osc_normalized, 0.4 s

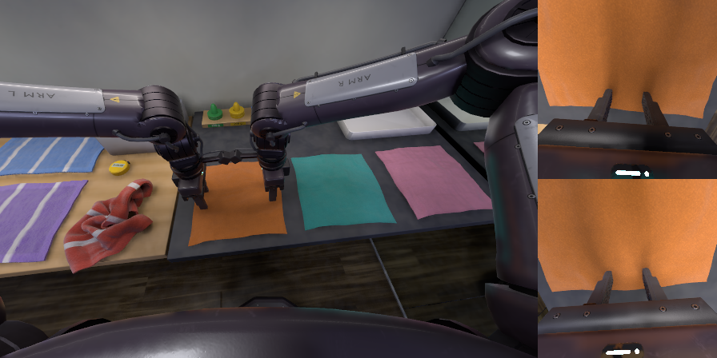R 460 -6 16, 0 0 -100, 99 13 0, 46. L 433 188 16, 0 0 -100, -99 -14 0, 46. Base. Head 0 52. Camera 131 1 494, 61 0 -79, 0 -100 0

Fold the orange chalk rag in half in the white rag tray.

[0.000, -0.002, -0.004, 0.000, 0.000, 0.000, 0.17, 0.000, -0.009, -0.004, 0.000, 0.000, 0.000, 0.16, 0.000, 0.000, 0.000, 0.000, 0.000]
